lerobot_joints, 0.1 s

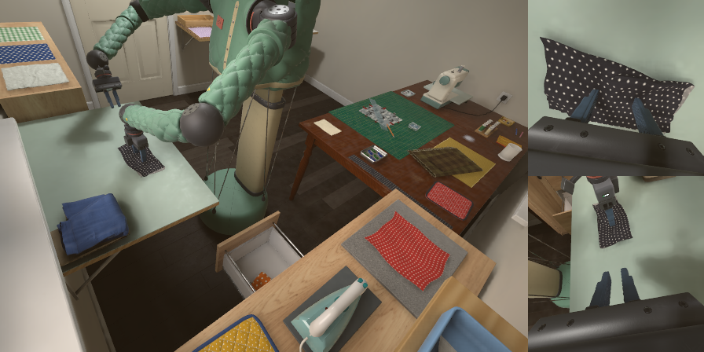R joints 41 64 -66 116 97 -50 -57, 604 -220 929, -1 68 -73, 100 1 0, 19. L joints 74 32 -112 109 65 -67 -87, 605 45 820, 0 0 -100, -12 99 0, 61. Torso joints 836. Base. Camera 837 1038 1663, -53 -50 -69, -78 61 16
{"right_j1.pos": 40.7, "right_j2.pos": 63.7, "right_j3.pos": -66.1, "right_j4.pos": 115.7, "right_j5.pos": 97.3, "right_j6.pos": -50.0, "right_j7.pos": -56.5, "right_grip.pos": 17, "left_j1.pos": 74.4, "left_j2.pos": 31.6, "left_j3.pos": -112.4, "left_j4.pos": 109.4, "left_j5.pos": 65.1, "left_j6.pos": -66.7, "left_j7.pos": -87.2, "left_grip.pos": 55, "t1.pos": 836.4, "forward.pos": 0.0, "left.pos": 0.0, "turn_left.pos": 0.0}

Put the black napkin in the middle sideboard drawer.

{"right_j1.pos": 40.7, "right_j2.pos": 63.7, "right_j3.pos": -66.1, "right_j4.pos": 115.7, "right_j5.pos": 97.3, "right_j6.pos": -50.0, "right_j7.pos": -56.5, "right_grip.pos": 17, "left_j1.pos": 74.2, "left_j2.pos": 31.5, "left_j3.pos": -112.5, "left_j4.pos": 109.1, "left_j5.pos": 65.0, "left_j6.pos": -66.5, "left_j7.pos": -87.2, "left_grip.pos": 55, "t1.pos": 836.4, "forward.pos": 0.0, "left.pos": 0.0, "turn_left.pos": 0.0}
